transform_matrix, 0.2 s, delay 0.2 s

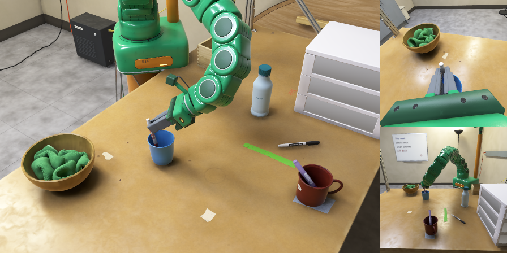R 707 2 887, -21 -78 -59, -97 26 0, 9. Camera 1558 -22 1568, -77 11 -63, 16 99 -1
matrix: -0.155 -0.966 -0.208 0.707 -0.574 0.260 -0.777 0.002 0.804 -0.001 -0.595 0.887; gripper: 0.009

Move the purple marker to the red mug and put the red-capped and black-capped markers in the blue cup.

matrix: -0.152 -0.966 -0.210 0.706 -0.580 0.260 -0.772 0.003 0.800 0.004 -0.600 0.869; gripper: 0.026
